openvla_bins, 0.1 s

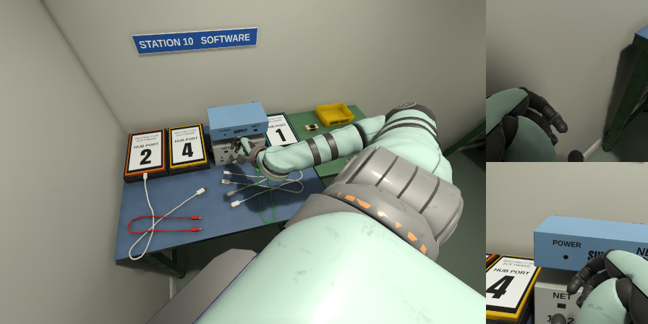R -42 -27 645, -69 33 64, 3 -87 49, 15, tips 14 20 91, 14 59 91, 5 36 62. L -256 448 467, 26 5 96, 96 -14 -25, 14, tips 14 -21 90, 14 -58 91, 5 -37 62. Base. Head -44 51. Camera 657, 3 -60 -80

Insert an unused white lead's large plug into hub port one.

130 134 129 121 131 130 50 128 128 128 128 128 128 128 128 128 128 128 128 128 128 128 44 128 128 128 128 128 128 128 128 128 128 128 128 128 128
